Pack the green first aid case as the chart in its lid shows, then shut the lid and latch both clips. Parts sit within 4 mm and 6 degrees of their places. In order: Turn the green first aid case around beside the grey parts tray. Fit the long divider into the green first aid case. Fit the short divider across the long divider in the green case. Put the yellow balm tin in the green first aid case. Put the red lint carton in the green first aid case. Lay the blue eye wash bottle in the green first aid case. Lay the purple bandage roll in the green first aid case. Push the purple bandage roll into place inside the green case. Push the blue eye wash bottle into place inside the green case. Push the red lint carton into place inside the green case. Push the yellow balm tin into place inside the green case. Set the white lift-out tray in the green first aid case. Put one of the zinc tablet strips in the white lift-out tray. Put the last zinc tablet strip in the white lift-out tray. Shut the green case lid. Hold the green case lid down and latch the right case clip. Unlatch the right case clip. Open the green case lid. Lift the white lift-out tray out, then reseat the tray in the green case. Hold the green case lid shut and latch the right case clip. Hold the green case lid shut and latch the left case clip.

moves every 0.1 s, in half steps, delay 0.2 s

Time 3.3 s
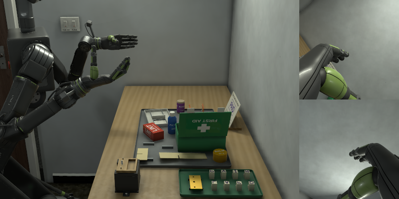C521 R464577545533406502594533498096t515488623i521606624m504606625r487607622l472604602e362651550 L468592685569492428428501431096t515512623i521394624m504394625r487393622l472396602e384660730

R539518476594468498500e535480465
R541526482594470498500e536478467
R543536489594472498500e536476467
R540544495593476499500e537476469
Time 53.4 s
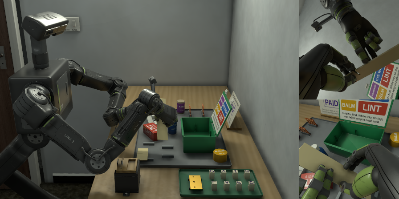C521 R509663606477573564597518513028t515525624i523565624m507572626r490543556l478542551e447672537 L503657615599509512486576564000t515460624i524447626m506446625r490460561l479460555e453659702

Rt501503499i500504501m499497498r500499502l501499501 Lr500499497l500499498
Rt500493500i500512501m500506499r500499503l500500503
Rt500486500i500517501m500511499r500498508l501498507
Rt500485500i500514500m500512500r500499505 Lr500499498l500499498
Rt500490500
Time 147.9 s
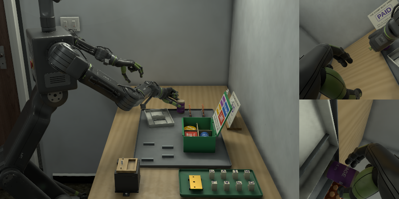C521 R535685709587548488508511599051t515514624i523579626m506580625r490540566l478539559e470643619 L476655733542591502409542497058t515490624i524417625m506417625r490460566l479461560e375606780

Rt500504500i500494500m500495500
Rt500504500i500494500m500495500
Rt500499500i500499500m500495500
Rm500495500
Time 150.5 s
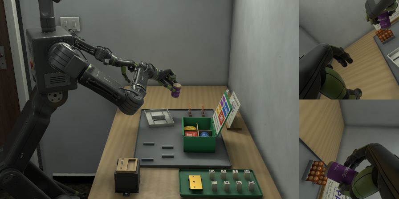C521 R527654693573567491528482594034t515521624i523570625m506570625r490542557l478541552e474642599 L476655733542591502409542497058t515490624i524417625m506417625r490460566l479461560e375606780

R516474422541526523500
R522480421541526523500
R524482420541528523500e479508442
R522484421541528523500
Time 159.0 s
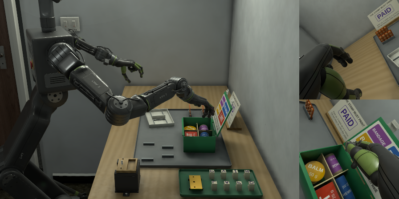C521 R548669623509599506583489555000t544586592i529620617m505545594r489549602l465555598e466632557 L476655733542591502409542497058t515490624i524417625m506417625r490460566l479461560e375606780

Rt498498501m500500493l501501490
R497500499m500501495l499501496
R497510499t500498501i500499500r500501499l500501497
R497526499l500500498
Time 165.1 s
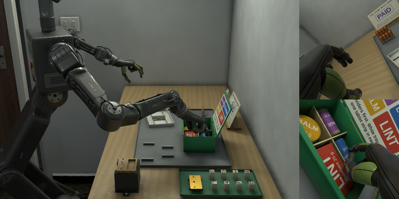C521 R545685605510598483593497536000t533578595i528611621m505540564r490538559l478537555e460636553 L476655733542591502409542497058t515490624i524417625m506417625r490460566l479461560e375606780

R504500502
Ri501499500
hold
Ri501499500
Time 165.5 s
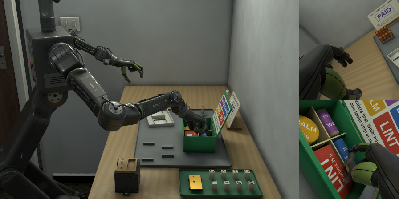C521 R546686605510598483593497536000t533578595i528610621m505540564r490538559l478537555e460636554 L476655733542591502409542497058t515490624i524417625m506417625r490460566l479461560e375606780

hold
hold
Ri502499500
R500500500
hold
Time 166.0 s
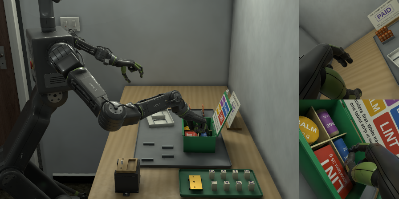C521 R546686605510598483593497536000t533578595i529610621m505540564r490538559l478537555e460636554 L476655733542591502409542497058t515490624i524417625m506417625r490460566l479461560e375606780

R500500500
R500500500i501499501
hold
hold
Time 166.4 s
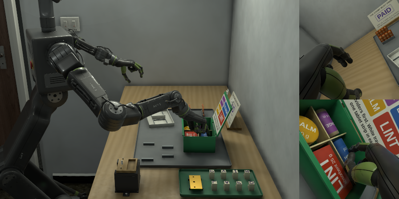C521 R547686605510598483593497536000t533578595i529610621m505540564r490538559l478537555e460636555 L476655733542591502409542497058t515490624i524417625m506417625r490460566l479461560e375606780

hold
R499498498
hold
R500498500
R498496501i500498500
R498492501
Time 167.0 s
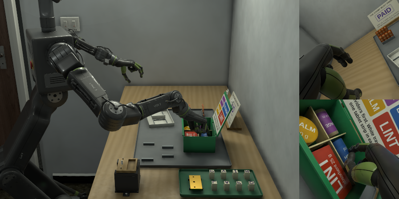C521 R547686605510598483593497536000t533578595i529610622m505540564r490538559l478537555e461636555 L476655733542591502409542497058t515490624i524417625m506417625r490460566l479461560e375606780

R497488499500498500500
R497478499501492502500
R496470498502484503500i500501500
R493474497505472504500i500502500
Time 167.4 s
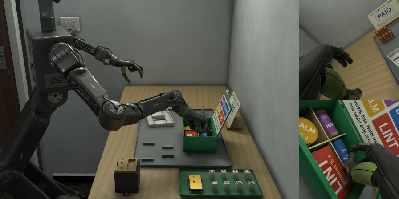C521 R547684605510598483593497537000t533578595i529608622m505540564r490538559l478537555e461635554 L476655733542591502409542497058t515490624i524417625m506417625r490460566l479461560e375606780

R489484498507458507500
R486492497508450509500
R486496497510448508500
R488496496510448508500
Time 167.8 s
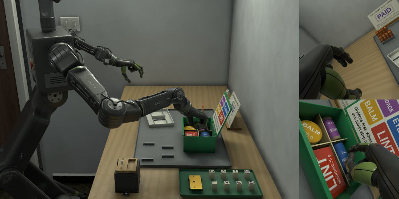C521 R545680605509599488581500558000t533578595i529610621m505540564r490538559l478537555e461629549 L476655733542591502409542497058t515490624i524417625m506417625r490460566l479461560e375606780

R489496498510448508500
R487498499508450509500
R487504499508454509500
R490514499506464506500
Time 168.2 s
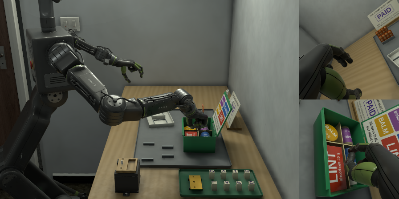C521 R543681604505600498553499585000t533578595i529610622m505540564r490538559l478537555e463628551 L476655733542591502409542497058t515490624i524417625m506417625r490460566l479461560e375606780

R493520500504476502500
R496518501
R497510499501498502500
hold
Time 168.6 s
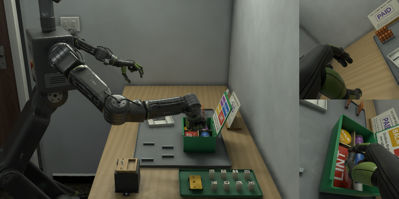C521 R541684604501600502533498595000t533578595i529610622m505540564r490538559l478537555e465630555 L476655733542591502409542497058t515490624i524417625m506417625r490460566l479461560e375606780

R498498501500500500500
hold
hold
R497498499
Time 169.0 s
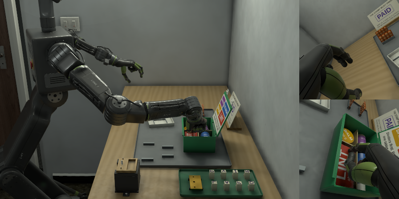C521 R541685605500600503532497595000t533578595i529610622m505540564r490538559l478537555e465631555 L476655733542591502409542497058t515490624i524417625m506417625r490460566l479461560e375606780

hold
R497500499
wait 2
R498500501
hold
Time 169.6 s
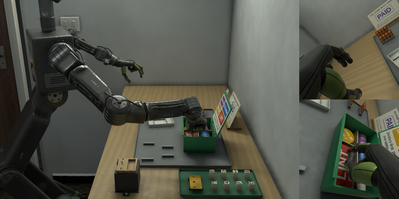C521 R541686604500600502532498595000t533578595i529610622m505540564r490538559l478537555e465631555 L476655733542591502409542497058t515490624i524417625m506417625r490460566l479461560e375606780

R498500501
Ri499500500
R498500501
R498500504
hold
R498498504
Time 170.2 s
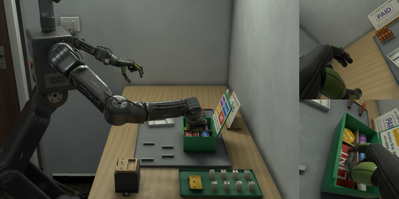C521 R541686605500600503532497595000t533578595i529610621m505540564r490538559l478537555e465631556 L476655733542591502409542497058t515490624i524417625m506417625r490460566l479461560e375606780

hold
R498500501
R498500501
hold
hold
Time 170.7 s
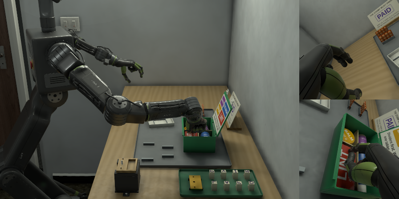C521 R541686605500600503532497595000t533578595i528610621m505540564r490538559l478537555e465631556 L476655733542591502409542497058t515490624i524417625m506417625r490460566l479461560e375606780

R498494501i500499499
R498486501
R497468499
R497448499i501501500
R497432499i500500501
R498426501i500500501
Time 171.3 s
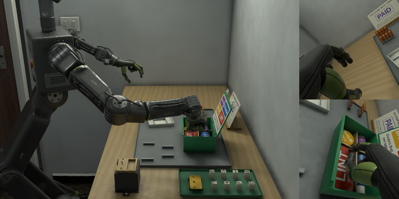C521 R541682605500600502532498595000t533578595i528609621m505540564r490538559l478537555e466629554 L476655733542591502409542497058t515490624i524417625m506417625r490460566l479461560e375606780

R498438501
R498456501
R497476499
hold
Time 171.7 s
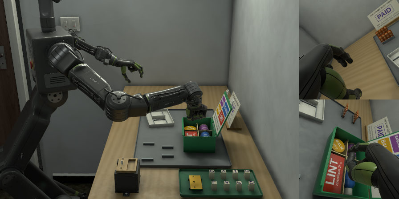C521 R541669606501600502532498595000t533578595i529609621m505540564r490538559l478537555e467625552 L476655733542591502409542497058t515490624i524417625m506417625r490460566l479461560e375606780

hold
hold
Rt500498502m500500501
Rt499484516i499499501m500498512
Rt494457530i497498502m500510541r500500502l500501501
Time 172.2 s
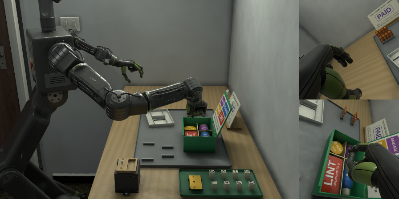C521 R541667605500600502532498595000t533578595i529609622m505540564r490538559l478537555e467624552 L476655733542591502409542497058t515490624i524417625m506417625r490460566l479461560e375606780

Rt487431529i496497503m500541557r500501505l500501503
Rt486427514i496497502m501565547l501501502
Rt487447500m501558522l501501504
Rt492472495m500530503r500502503
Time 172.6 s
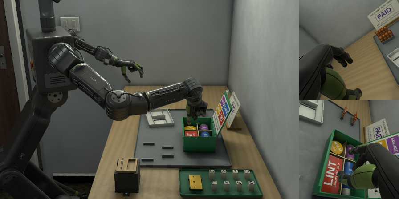C521 R541667605500600502532498595059t523516628i525607624m506573622r490539563l478538557e467624552 L476655733542591502409542497058t515490624i524417625m506417625r490460566l479461560e375606780

Rm500511499r500501503
Rr500501502
hold
hold
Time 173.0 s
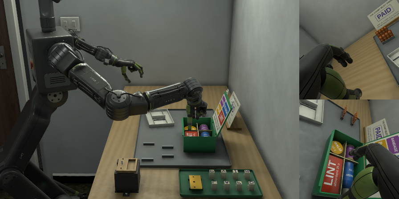C521 R541667605500600502532498595096t515488623i524606624m506605625r490540566l479539560e467624552 L476655733542591502409542497058t515490624i524417625m506417625r490460566l479461560e375606780

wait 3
R491498515499496498500t500516501i500489501m500488500
R484498534499494498500t500517501i500488501m500487500
R475500557499492496500t500515501i500487500m500487500
R467502574499488496500t500513500i500489500m500488500
